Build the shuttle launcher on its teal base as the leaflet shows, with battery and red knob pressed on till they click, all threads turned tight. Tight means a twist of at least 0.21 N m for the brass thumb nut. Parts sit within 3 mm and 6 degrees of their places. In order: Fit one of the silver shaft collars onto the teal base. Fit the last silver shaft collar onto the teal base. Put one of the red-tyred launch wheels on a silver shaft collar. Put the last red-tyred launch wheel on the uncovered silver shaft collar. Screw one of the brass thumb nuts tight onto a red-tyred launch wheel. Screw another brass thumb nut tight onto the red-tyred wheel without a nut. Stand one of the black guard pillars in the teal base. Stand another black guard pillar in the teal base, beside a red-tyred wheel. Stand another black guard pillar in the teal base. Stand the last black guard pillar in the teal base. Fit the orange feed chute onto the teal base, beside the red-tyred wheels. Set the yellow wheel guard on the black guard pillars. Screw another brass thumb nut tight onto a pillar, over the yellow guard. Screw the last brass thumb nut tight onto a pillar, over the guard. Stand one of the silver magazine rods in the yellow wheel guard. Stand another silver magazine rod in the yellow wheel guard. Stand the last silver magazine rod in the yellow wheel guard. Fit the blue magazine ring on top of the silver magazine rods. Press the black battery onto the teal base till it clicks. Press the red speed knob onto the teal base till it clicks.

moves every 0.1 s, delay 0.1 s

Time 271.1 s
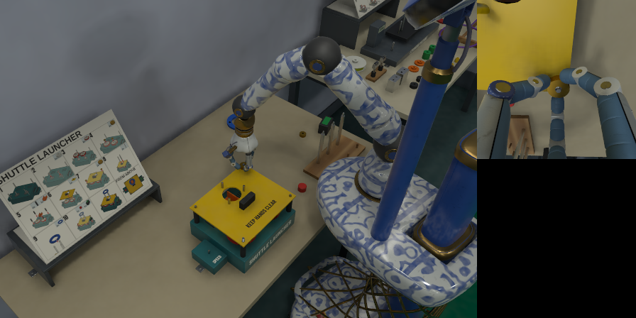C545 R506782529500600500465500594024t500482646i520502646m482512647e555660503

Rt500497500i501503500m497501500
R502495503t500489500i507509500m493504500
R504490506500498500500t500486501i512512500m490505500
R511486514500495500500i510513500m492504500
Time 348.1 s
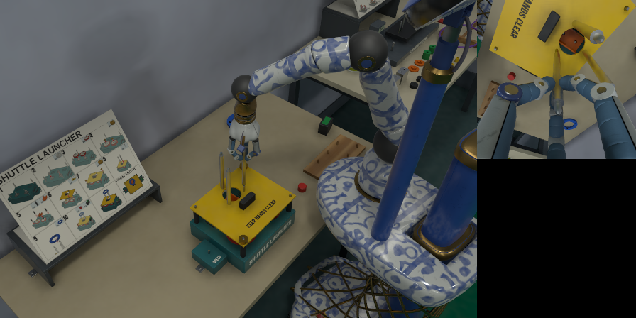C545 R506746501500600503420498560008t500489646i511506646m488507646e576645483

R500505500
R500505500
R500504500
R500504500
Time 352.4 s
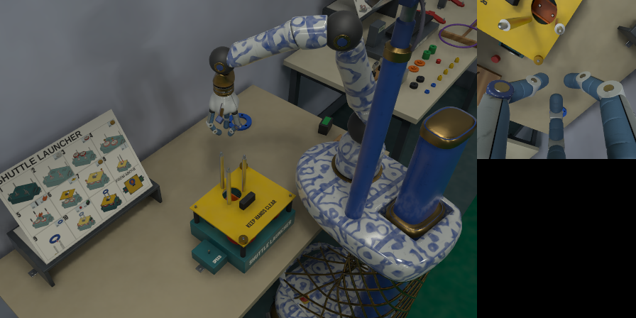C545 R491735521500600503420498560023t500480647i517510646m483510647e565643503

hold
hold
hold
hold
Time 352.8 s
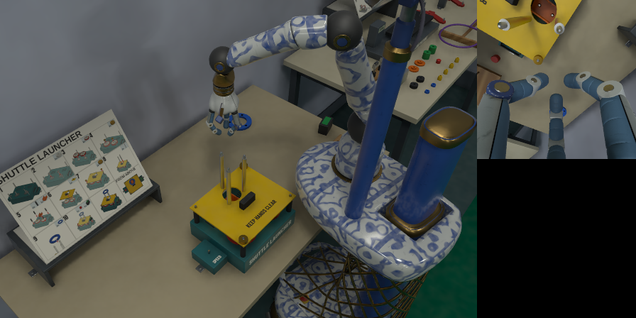C545 R491735520500600503420498560023t500480647i517510646m483510647e565643503

R501500509t500495500i505503500m496503500
R502500521500501500500t500489500i510506500m491506500
R504500535500502500500t500484500i514508500m486508500
R505500547500503500500t500482500i516509500m484509500
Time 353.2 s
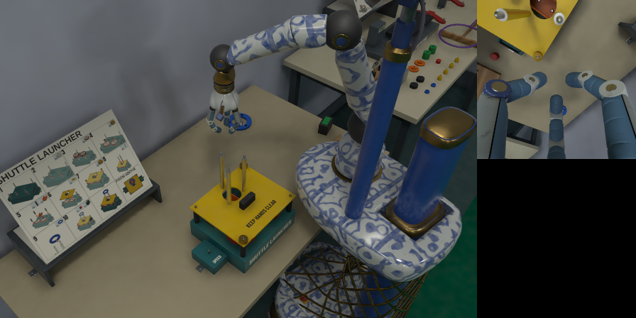C545 R491735525500600503421498561032t500476647i520512646m480512647e565643504

R505499555500503500500t500482500i517509500m483509500
R506500560500503500500t500482500i517510500m483510500
R506500561500503500500t500482500i517510500m483510500
R506500561500503500500t500482500i517510500m484510500
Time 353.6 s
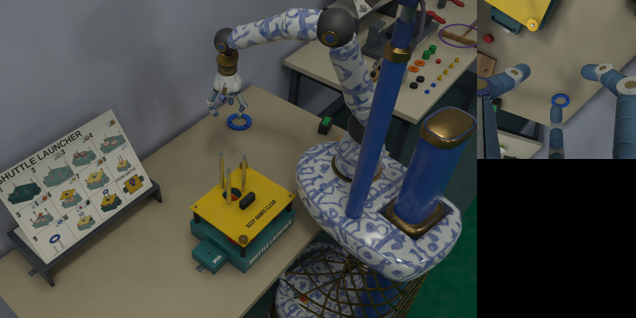C545 R494735548500600502423499564075t500453647i539522647m461522647e561644511

R505500558500503501500t500482500i516509500m484509500
R505500553500503501500t500483500i515508500m485508500
R505500543t500489499m490506499
R504500534501502500500
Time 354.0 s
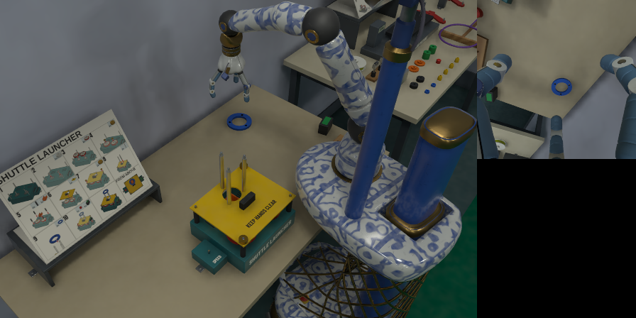C545 R497735574500600501426499568121t500430647i559534647m441534647e554649521

R503500530
R503503530501502501500t500501500
R504510538500502501500t500501500
R505517547500503500500
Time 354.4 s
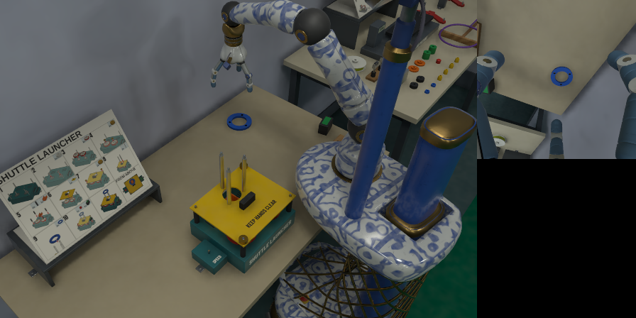C545 R498736591500600501428499570132t500426646i564536647m436537646e549656532

R504530548500504500500e482528530
R504541542500504501500
R503550534501503501500
R504555527501503500500
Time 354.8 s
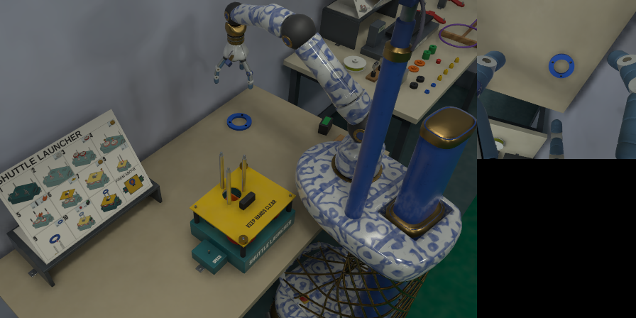C545 R500748608500600500432500573132t500426646i564536647m436537646e543666542

R503557523501503500500
R502558523501504501500
R502558523500504501500
R502557522500503501500
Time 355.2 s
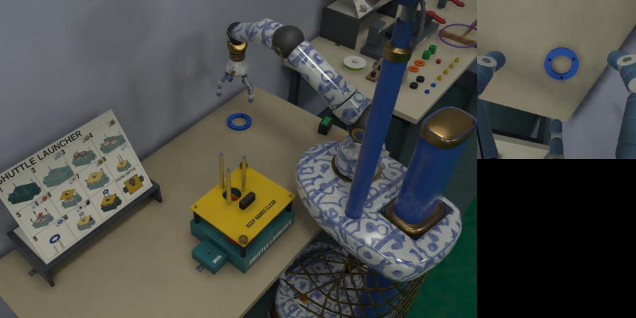C545 R501773620501600500435500576132t500426646i564536647m436537646e539681554

R502555521501503501500
R502551519501503501500
R502544516501502501500
R501535512501502501500
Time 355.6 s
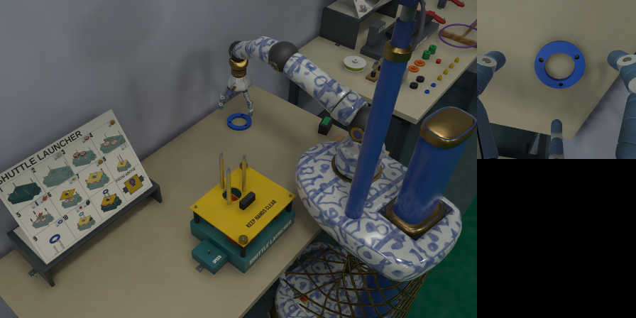C545 R503797629501600499439501579132t500426646i564536647m436537646e538701565

R499524506
R499515502
R500507501
R500502500
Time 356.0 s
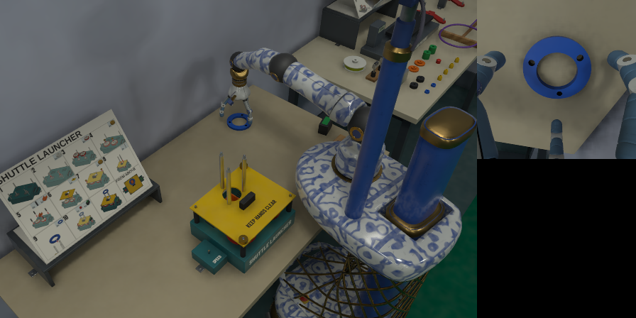C545 R503809633500600500441500580132t500426646i564536647m436537646e539713569

hold
hold
R500506500t500503500i498500499m503498500
R500512500t500505500i496498499m505497500
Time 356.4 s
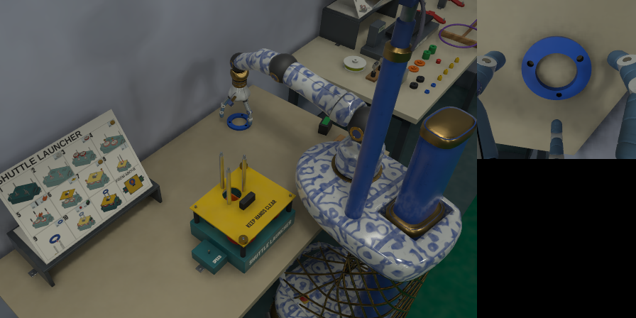C545 R503810633500600500440500580132t500426646i564536647m436537646e539712569

R500515500i496498500m505497500
R501516500t500503500i495497500m505497500
R501514500t500502500i495497500m505497500
R500509500i495497500m505497500
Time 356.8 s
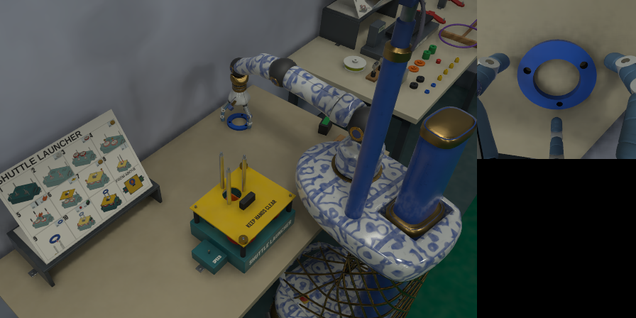C545 R503816633500600500440500580121t500432646i560534646m441534646e539718569

R500504500t500502500i495497500m505497500
Rt500503500i495497500m505497500
Rt500504500i495497500m505497500
Rt500504500i495497500m505497500
